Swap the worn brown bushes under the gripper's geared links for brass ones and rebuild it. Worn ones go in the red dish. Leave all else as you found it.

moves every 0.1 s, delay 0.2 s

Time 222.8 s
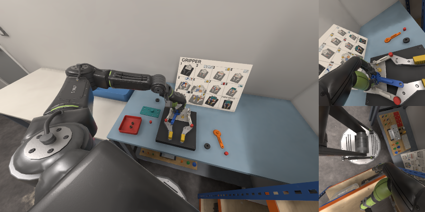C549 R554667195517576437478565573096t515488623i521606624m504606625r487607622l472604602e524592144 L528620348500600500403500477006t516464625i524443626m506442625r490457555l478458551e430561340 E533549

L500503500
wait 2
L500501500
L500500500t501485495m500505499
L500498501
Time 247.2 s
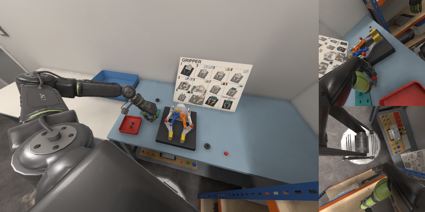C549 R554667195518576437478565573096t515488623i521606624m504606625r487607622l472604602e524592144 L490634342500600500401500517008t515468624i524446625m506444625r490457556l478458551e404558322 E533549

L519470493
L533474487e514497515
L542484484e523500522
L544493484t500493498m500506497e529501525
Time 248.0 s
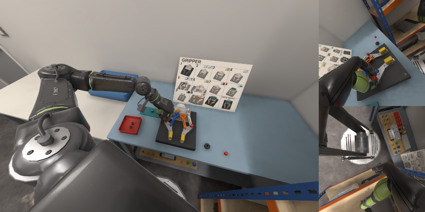C549 R554667195518576437478565573096t515488623i521606624m504606625r487607622l472604602e524592144 L512620333500600499401500517008t515469624i524446625m506445625r490457556l478458551e415557332 E533549

L511505496
L504504498
hold
hold
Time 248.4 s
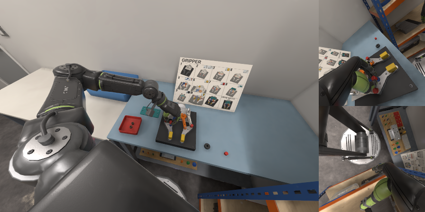C549 R554667195518576437478565573096t515488623i521606624m504606625r487607622l472604602e524592144 L519623330500600500401500517008t515469624i524446625m506445625r490457556l478458551e423559337 E533549

hold
hold
L503501500
L504502500
L503503500
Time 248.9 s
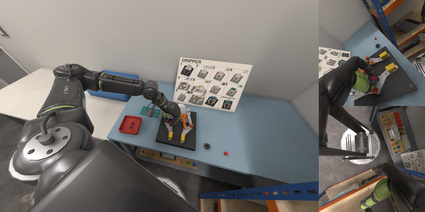C549 R554667195518576437478565573096t515488623i521606624m504606625r487607622l472604602e524592144 L519623330500600500401500517008t515469624i524446625m506445625r490457556l478458551e423559336 E533549

L502503500
L501503500
L501502500
L501501500
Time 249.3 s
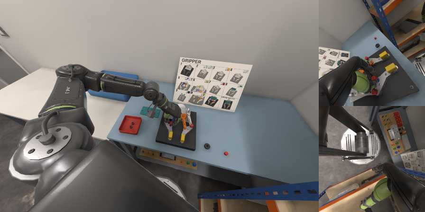C549 R554667195518576437478565573096t515488623i521606624m504606625r487607622l472604602e524592144 L520624330500600500401500517008t515469624i524446625m506445625r490457556l478458551e424560337 E533549

hold
hold
L501501500t499490497m500506497
L501503500t500483495i498507497m500509495
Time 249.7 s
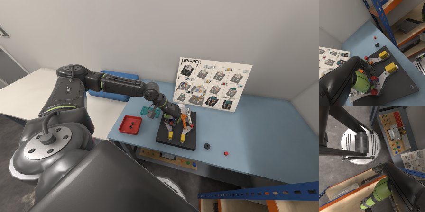C549 R554667195518576437478565573096t515488623i521606624m504606625r487607622l472604602e524592144 L520625330500600500401500517008t515469624i524446625m506445625r490457556l478458551e424560337 E533549

L501504500t500482495
L501505500t501482494i498508497m499510495
L501505500
L500505500t501480493i498508497m499510495
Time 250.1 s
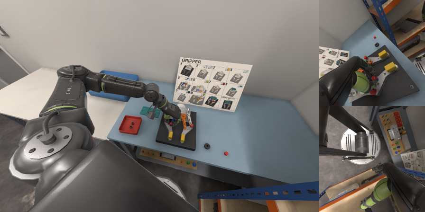C549 R554667195518576437478565573096t515488623i521606624m504606625r487607622l472604602e524592144 L520626330500600500401500517007t515468624i523447625m506445624r490457556l478458551e424560337 E533549

L500506500t502478492i498510496m500511494
L501507500t502475491i498511496m500512494
Lt502474490i498511495m499513493
hold
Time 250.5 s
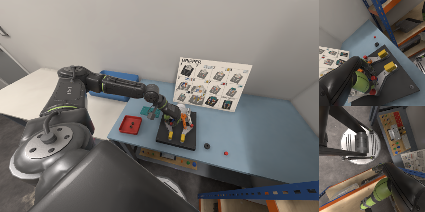C549 R554668195518576437478565573096t515488623i521606624m504606625r487607622l472604602e524592145 L520627330501600500401501517006t515468624i523448625m506446624r490457556l478458551e425561337 E533549

Li497509496m499512494
hold
hold
L501503500
